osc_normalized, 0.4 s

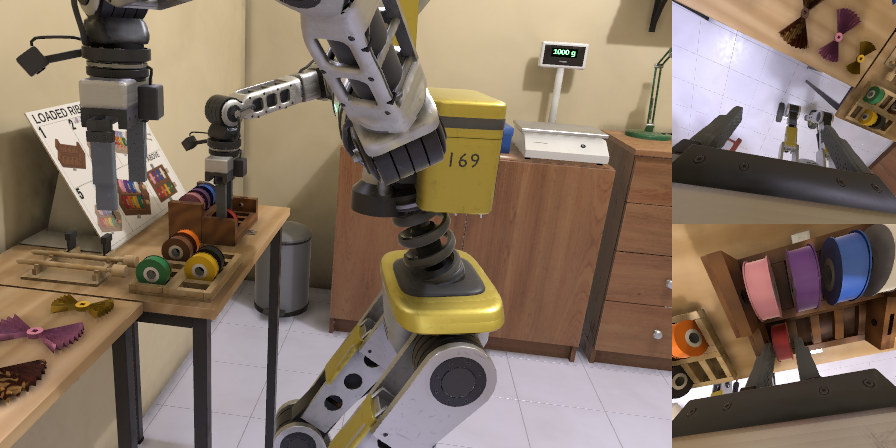R 321 -330 67, 0 0 -100, -18 -98 1, 28. L 362 233 269, 0 0 -100, 0 -100 0, 110. Base. Camera 160 914 458, -6 -95 -31, -100 4 6

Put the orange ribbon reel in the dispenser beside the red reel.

[0.003, 0.010, 0.095, 0.000, 0.000, 0.000, 0.37, 0.000, 0.000, 0.000, 0.000, 0.000, 0.000, -1.00, 0.000, 0.000, 0.000]
